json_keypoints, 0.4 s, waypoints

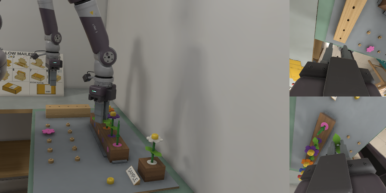R 470 -134 167, 0 0 -100, -75 -66 0, 18. L 322 374 181, -1 0 -100, 18 -98 0, 33. Base. Camera 268 -1025 491, 36 90 -25, 93 -35 10
{"right": {"points": [469.8, -134.1, 286.5, 483.7, -121.3, 166.5, 455.4, -146.4, 166.5]}, "left": {"points": [322.7, 374.7, 301.3, 326.6, 348.3, 181.4, 317.3, 400.1, 181.2]}, "base": [0.0, 0.0, 0.000]}

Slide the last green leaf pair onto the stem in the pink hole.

{"right": {"points": [527.7, -133.8, 304.5, 536.1, -128.7, 184.4, 518.3, -138.0, 184.5]}, "left": {"points": [322.5, 375.0, 301.2, 326.5, 348.6, 181.3, 317.1, 400.4, 181.2]}, "base": [0.1, -0.1, 0.000]}
